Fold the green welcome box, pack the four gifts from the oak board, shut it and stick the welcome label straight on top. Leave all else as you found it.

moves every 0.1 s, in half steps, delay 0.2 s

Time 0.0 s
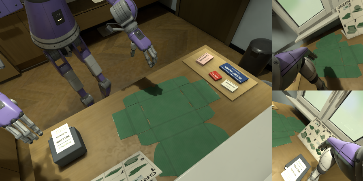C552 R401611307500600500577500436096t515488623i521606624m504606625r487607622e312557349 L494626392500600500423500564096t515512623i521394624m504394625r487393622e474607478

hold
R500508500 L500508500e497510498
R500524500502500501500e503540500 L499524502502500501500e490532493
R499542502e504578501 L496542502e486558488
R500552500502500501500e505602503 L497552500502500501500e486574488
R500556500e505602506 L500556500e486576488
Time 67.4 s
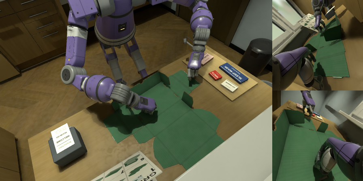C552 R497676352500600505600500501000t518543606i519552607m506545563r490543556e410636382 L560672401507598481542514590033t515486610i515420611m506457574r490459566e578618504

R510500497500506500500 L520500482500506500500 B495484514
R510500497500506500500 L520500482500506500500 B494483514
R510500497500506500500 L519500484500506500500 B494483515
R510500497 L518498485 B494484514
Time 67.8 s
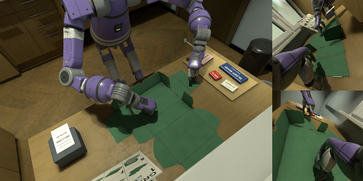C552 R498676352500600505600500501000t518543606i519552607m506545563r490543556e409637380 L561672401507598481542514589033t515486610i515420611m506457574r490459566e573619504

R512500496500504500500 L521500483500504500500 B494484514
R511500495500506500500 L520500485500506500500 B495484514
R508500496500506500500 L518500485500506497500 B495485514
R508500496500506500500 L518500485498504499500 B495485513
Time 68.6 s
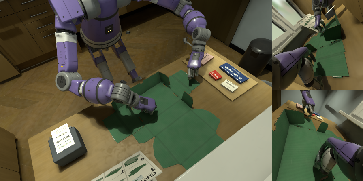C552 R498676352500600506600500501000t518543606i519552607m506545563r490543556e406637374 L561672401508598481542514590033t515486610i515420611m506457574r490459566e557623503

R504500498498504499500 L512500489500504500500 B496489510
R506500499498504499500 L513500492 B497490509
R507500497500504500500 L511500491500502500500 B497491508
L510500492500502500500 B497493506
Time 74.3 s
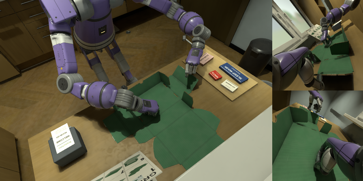C552 R501680351501600505599498514000t518542605i520552606m506545563r490543556e409637370 L552662396491595471541530586032t517485607i515420611m506457574r490459566e546627498

L468514480516518492500t503502503
L461502475520522489500
L455488471521518488500t502503504
L449474464521512488500
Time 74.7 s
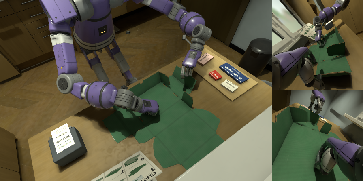C552 R501680351501600505599498514000t518542605i520552606m506545563r490543556e409637370 L548661394495598481552518584031t517484607i515420611m506457574r490459566e548626492

L444464458515506489500t500501502
L442462454511502491500t497500500
L442472454510500492500t497500499
L447484458509500494500
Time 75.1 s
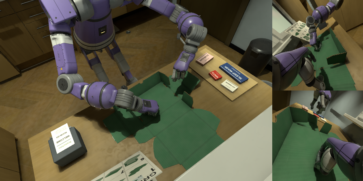C552 R501680351501600505599498514000t518542605i520552606m506545563r490543556e409637370 L538655387503600495559502580034t518487611i515420611m506457574r490459566e549624480

L452492461505500496500t499500499
L458500466504500498500
L476502478
hold
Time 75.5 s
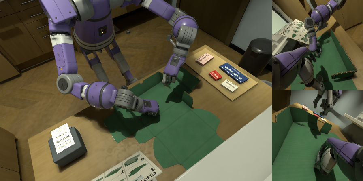C552 R501680351501600505599498514000t518542605i520552606m506545563r490543556e409637370 L525652378507600500559495580034t515487610i515420611m506457574r490459566e547624465

hold
hold
hold
hold
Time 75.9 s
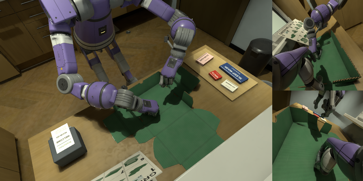C552 R501680351501600505599498514000t518542605i520552606m506545563r490543556e409637370 L524652378507600501559495580034t515487610i515420611m506457574r490459566e546624464

L502504497
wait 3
L527506514496496499500e511494532
L555510534490490500500
L576512548486488502500
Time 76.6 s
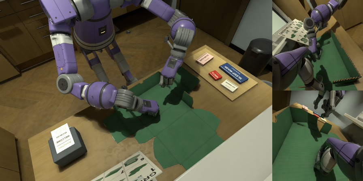C552 R501680351501600505599498514000t518542605i520552606m506545563r490543556e409637370 L524652378507600500559495580034t515487610i515420611m506457574r490459566e547624466

L584516554485488504500
L590516556483486503500
L590520556484484501500
L581530552487486501500
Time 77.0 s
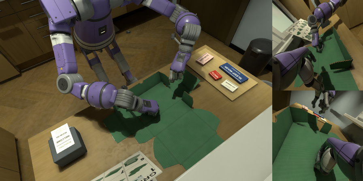C552 R501680351501600505599498514000t518542605i520552606m506545563r490543556e409637370 L540654388506599491552505585034t515487610i515420611m506457574r490459566e550622485

L573544546490488500500
L557562537493492500500
L542574527497494500500
L529574518500494500500
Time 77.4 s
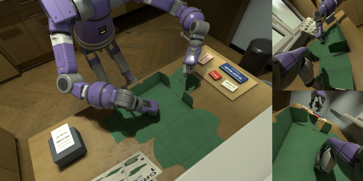C552 R501680351501600505599498514000t518542605i520552606m506545563r490543556e409637370 L554660397507598483544513589034t515487610i515420611m506457574r490459566e550621497

L518562510
L508540503
L503524500
hold
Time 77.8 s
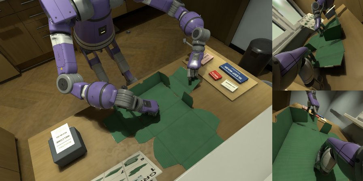C552 R501680351501600505599498514000t518542605i520552606m506545563r490543556e409637370 L561673402507598481541514590034t515487610i515420611m506457574r490459566e547624500

hold
hold
L500508497
L497514498
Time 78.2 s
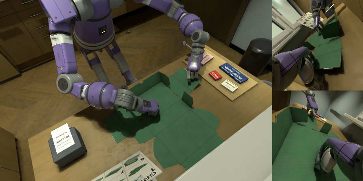C552 R501680351501600505599498514000t518542605i520552606m506545563r490543556e409637370 L561676402508598482541514590034t515487610i515419611m506457574r490459566e546626500

L497518498500500500500
L500514497i500501500
L497510493
L494508491i500501499
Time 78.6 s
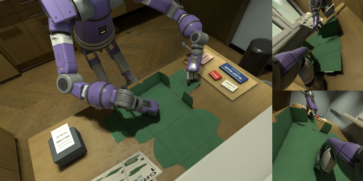C552 R501680351501600505599498514000t518542605i520552606m506545563r490543556e409637370 L560678402508598481541514590034t515487609i515420610m506457574r490459566e546626500

L490508490
L490508490i500499500
L491506491
L493506493
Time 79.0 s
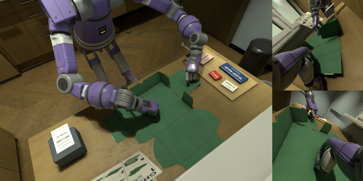C552 R501680351501600505599498514000t518542605i520552606m506545563r490543556e409637370 L559678401508598481541514590033t514487609i515421609m506457574r490459566e545627499

L496500492498500503500t502500501
L499494494494500508500
L502486497492500511500
L503480500490500515500
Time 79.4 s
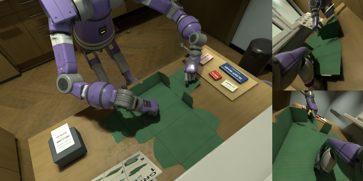C552 R501680351501600505599498514000t518542605i520552606m506545563r490543556e409637370 L558678400506598480540516590034t516487610i515420610m506457574r490459566e545627499

L503476500487500518500t500500499
L502474497486500520500
L501470496486500520500t499500500
L497470493487500518500
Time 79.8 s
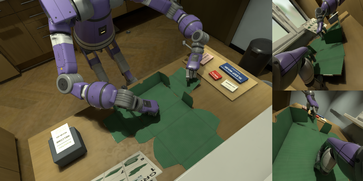C552 R501680351501600505599498514000t518542605i520552606m506545563r490543556e409637370 L557673400496596473538527588034t516487609i515420610m506457574r490459566e545627500

L491472491490500515500e502498504
L488476486493500510500
L481484482501500498500
L474490477507500490500
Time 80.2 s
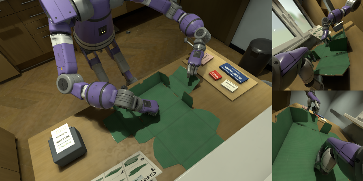C552 R501680351501600505599498514000t518542605i520552606m506545563r490543556e409637370 L555666398485592465535538586034t515487610i515420610m506457574r490459566e544628501

L477498481511506488500
L483502486512512489500
L488504489511514491500
L488502489511514491500
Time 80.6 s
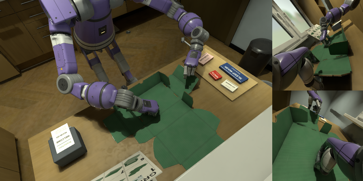C552 R501680351501600505599498514000t518542605i520552606m506545563r490543556e409637370 L550665395490595471541531586034t515487610i515420610m506457574r490459566e546626498

L480494486518518488500t501499499
L472482480522522486500
L462468474522518486500
L455460466522512486500
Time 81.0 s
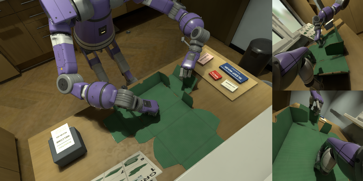C552 R501680351501600505599498514000t518542605i520552606m506545563r490543556e409637370 L547664394495598481551519584034t515487609i515420610m506457574r490459566e548625494

L448458459518506488500
L442460454514502490500
L440472453510500492500
L445484456509500494500
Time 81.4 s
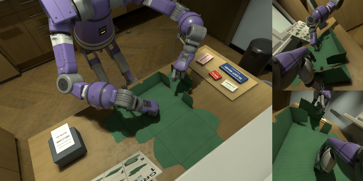C552 R501680351501600505599498514000t518542605i520552606m506545563r490543556e409637370 L538656387503600495559503581033t515487609i515420610m506457574r490459566e550622481

L450494460507500497500
L460500467504500498500
L476502478
hold
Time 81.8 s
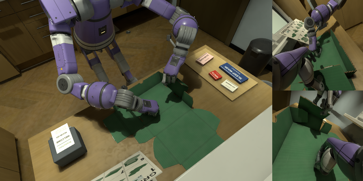C552 R501680351501600505599498514000t518542605i520552606m506545563r490543556e409637370 L526652379507600500559496581033t515486609i515420610m506457574r490459566e549622468

Lt500500501
hold
L507502500
L528494515499500502500
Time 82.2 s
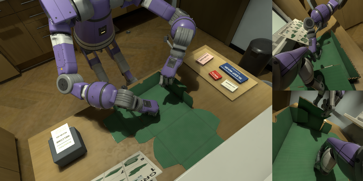C552 R501680351501600505599498514000t518542605i520552606m506545563r490543556e409637370 L524652378507600501559495581033t515487609i515420610m506457574r490459566e548623465

L555486536498498503500
L579486551495492504500
L582490553494486505500
L552478534495480507500t500500499e514480556
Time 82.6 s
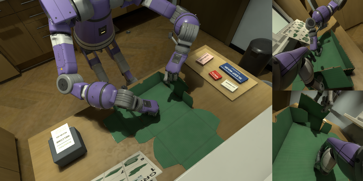C552 R501680351501600505599498514000t518542605i520552606m506545563r490543556e409637370 L534649384506600499557498582034t515487610i515420610m506457574r490459566e551621473

L506464509497478508500e509482521
L464458485501476506500
L444464475504476505500
L448472473505482503500
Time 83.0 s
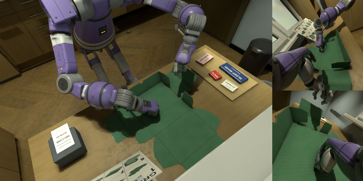C552 R501680351501600505599498514000t518542605i520552606m506545563r490543556e409637370 L537643388502600497544502590034t515487609i515420610m506457574r490459566e553618480

L464484482505488503500
L481494489
L495500494
L501502496500500500500
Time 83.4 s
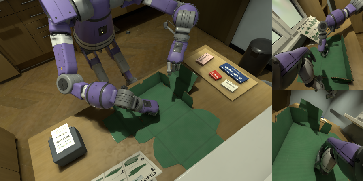C552 R501680351501600505599498514000t518542605i520552606m506545563r490543556e409637370 L528638385500600500535500594034t515487609i515420610m506457574r490459566e552618474

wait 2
Lt500500501
Lt500502504i500497505m500500504r500501501
Lt502508510i501489512m499495522r500502514
Lt500516514i503480514m498472544r499493538
Lt499521510i504482509m497448544r498456553
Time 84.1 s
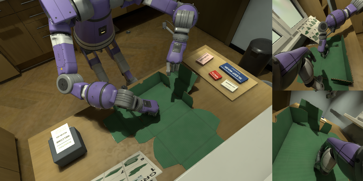C552 R501680351501600505599498514000t518542605i520552606m506545563r490543556e409637370 L528638385500600500535500594036t515488611i515417613m506457577r490460567e552618473

Lt501516504i505487502m498448527r498439541
Lt499509499m500467508r499448518
Lm501482500r500469500
Lr500486498
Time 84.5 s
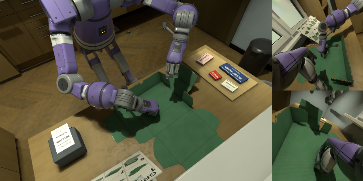C552 R501680351501600505599498514000t518542605i520552606m506545563r490543556e409637370 L528638385500600500535500594090t516509624i519396625m503412625r488425621e552618473

Lt500501500
Lm500498500
hold
hold
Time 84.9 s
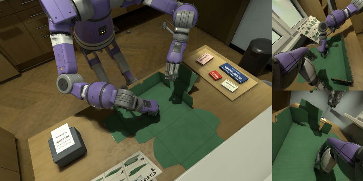C552 R501680351501600505599498514000t518542605i520552606m506545563r490543556e409637370 L528638385500600500535500594096t515512623i521396625m504394625r488393622e552618473

R492504494t503520487i503483488 L478512482500494500500t500491501i500504500m500505500r500504500
R486480485t501507498i501495497m500499503r500499503 L453522467500488500500t500486501i500509500m500510500r500510500
R480458466496502499500t498486504i497515503m500498507r500499506 L429532455500486500500t500485501i500511500m500512500r500511500
R477446449490502493500t496471504i497523504m500499507r500498509 L420538454500484500500t500487500m500512500r500511500
R474458433488504489500t498472503i497524503m500500506r500498507 L423550456500482500500t500487500i500508499m500512500r500511500
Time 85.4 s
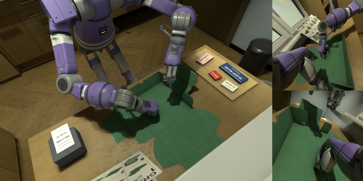C552 R500679350500600505599500514000t518543606i520552607m506545563r490543556e408636369 L523641381500600500531500595090t515504624i521401626m504398625r488398622e550620470

R475472417488504486500i497516501m500500506r500499505 L431564459500482500500t500493500i500512500m500512500r500511500
R473484410485504487500t500493499 L442574464500486500500t500494500i500503500m500501500
R474490411485504487500 L452580471500488500500t501481498i500509500m500504500r500506500
R476504420488504489500t500499500 L463576479498490499500t500498500i500503500m500504500r500503500
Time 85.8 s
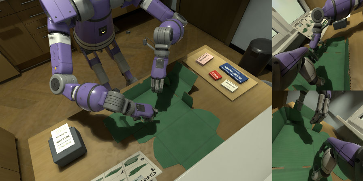C552 R494669333508600496599492511031t515515609i516578610m506543573r490540566e403632365 L506653371500600500517500598058t515489624i521416625m504415625r488414622e540630458

R481520433490502493500 L475568487498492499500t500489499i500510500m500507500r500503500
R489532453493502495500 L487556494t499509501i501500500m500503500
R493536471 L495546497i500499500
R496530488 L500532500i500497500
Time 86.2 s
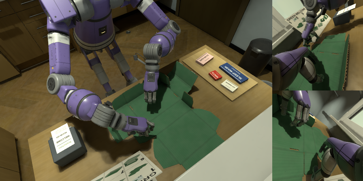C552 R490670318514598488599487510033t515513609i515580610m506543574r490540566e402630364 L500666367500600500511500599046t516480624i521421625m504419625r488418622e535636457

R498518496 L500520500
L500518500e502500504
L500520500
L502522501
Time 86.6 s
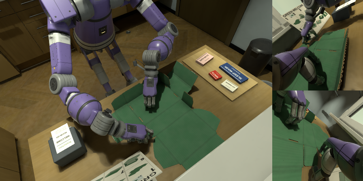C552 R489676314515598487599486510033t515513609i515580610m506543574r490540566e404631365 L499673367500600500511500599052t515486625i521420625m504420625r488419622e532638458

L500528503
L502530504i500499500
L502530504t500498500
hold
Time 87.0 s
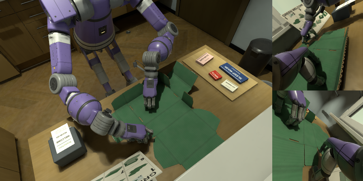C552 R489676315515598487599486510033t515513609i515580610m506543574r490540566e404631365 L499675366500600499511501599053t515488624i521421625m504420625r488419622e533638458

Lt500497500i501498500
Li501497501
Lt500496501m499498501
R502502497 Lt500495501
R503504495 Li500496501
Lt500495500i500496500
Lt500495500
Lt500494500
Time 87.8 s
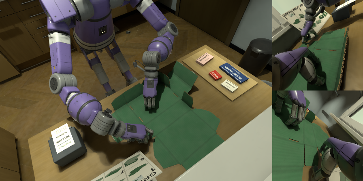C552 R489676315515598487599486510033t515513609i515580610m506543574r490540566e405631365 L499674366500600499511501599053t515488625i521421626m504420625r488419622e533638458

Li501496500m500498501
R501504498 Lt500494500
R501512498 Li501496500
R502516497
R504514498 Lt500493500
R506508499 Li499499501m501498501
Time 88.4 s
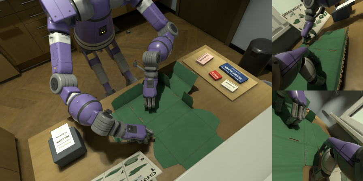C552 R489678315515598487599486510033t515513609i515580610m506543574r490540566e405632365 L499675366500600500511500599055t515488624i522418625m504420625r488419622e533638458

R508506503 Lt500494500m501499501
R511506505 Lt500492499i499504500m500502500
R511506505 Lt501487498i499507499m500504499
R511504505 Lt501483498i499509499m500505499
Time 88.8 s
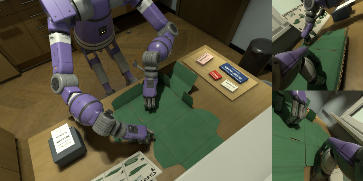C552 R490678315515598487599486510033t515513609i515580610m506543574r490540566e406632365 L499675366500600499511501599055t515488624i521418626m504420625r488419622e533638458

R511504505
R511502505 Lt502485499i500507500m500501500
R509496504501500498500t502502500 Lt501489500i500506500m500498501
R508486503506500492500t503502500 Lt501493500i500505500
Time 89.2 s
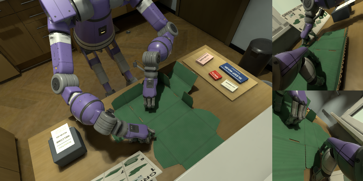C552 R491678316515598487599487510034t513512610i515580610m506543574r490540566e406632365 L498675366500600499511501599051t514487624i521419625m504424624r488419622e533638458

R506478502513500482500t504503499 Lt501494500i500504500m500498500
R504476501516500477500 Lt501496500i500503500m500498500
R506480502516500477500t505504498 Li500502500m500497500
R508482503518500478500t505504498 Lt501497500
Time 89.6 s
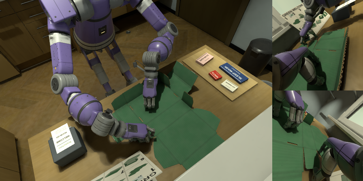C552 R491675316522597491597479509035t513511611i515580610m506543574r490540566e405632365 L499675366500600499511501599051t514487624i521419625m504423625r488419622e533638458

R508482503518500478500t505504498
R509480504517500480500 Li500501500
R514474508511500484500 Lt501497500
R521470515507500490500t504502499
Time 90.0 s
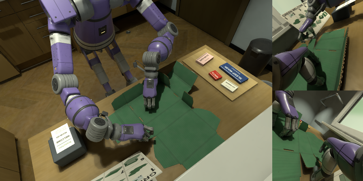C552 R492670316537593502593463506032t515514609i515580610m506543574r490540566e405633366 L499675366500600499511501599053t515488624i521420625m504421625r488419622e533638458

R529472521t504502500 Lt501498501
R538482526
R544496528t502500501
R545500529 Lt500497500
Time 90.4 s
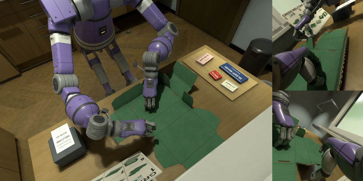C552 R496664320542591506591458505031t518515608i515580610m506543574r490540566e405633366 L499675366500600499511501599053t515488624i521419625m504421625r488419622e533638458

R544502528t500499501e514504505 Lt500495500i500502500
R544504528t499499501 Li500503500
R542510527
R540520526t498500501 Li500502500
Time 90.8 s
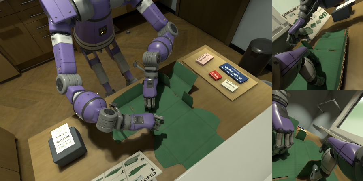C552 R505663326542591506591458505032t518514609i515580610m506543574r490540566e409635368 L499675366500600499511501599053t515487624i521419625m504421625r488419622e533638458

R534530524t498500500 Lt501496500
R529534518t498500500
R521536512t498500500
R514532508 Lt500497501
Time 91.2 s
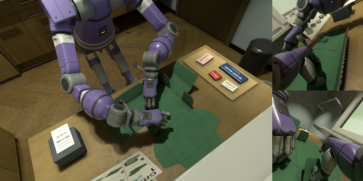C552 R513667331542591506591458505033t516514609i515580610m506543574r490540566e413636370 L499675366500600499511501599053t515487624i521419625m504421625r488419622e533638458

R508526503
R504516501
Lt500496500
Rt500499500 Lt501495500i500503500
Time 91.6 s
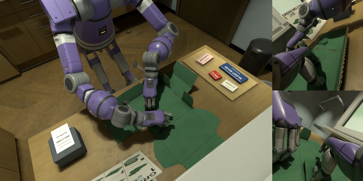C552 R515673333542591506591458505033t515514609i515580610m506543574r490540566e416638372 L499675366500600500511500599053t515487624i521419625m504421625r488419622e533638458

Rt501499500 Lt501494500
Lt501495500
R496490495
R486468488t502500500 Lt500496500i500502500
R476456478
